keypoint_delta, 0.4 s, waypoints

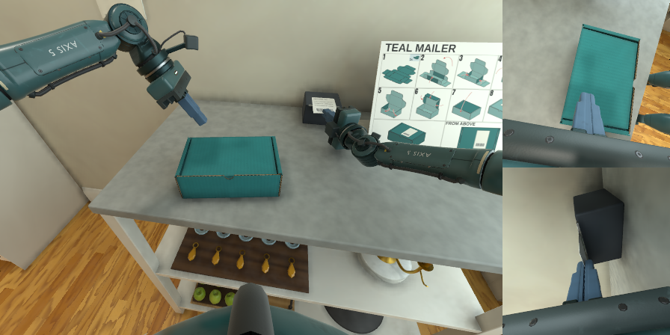R 235 330 618, -22 4 97, 1 100 -4, 0. L -118 257 455, 51 86 1, 2 0 -100, 0. Base. Head 0 42. Camera 407, 0 67 74, 100 0 0

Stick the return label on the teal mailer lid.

R464453397493496499493505499 L500500500500500495500500504 B500500500 E499500
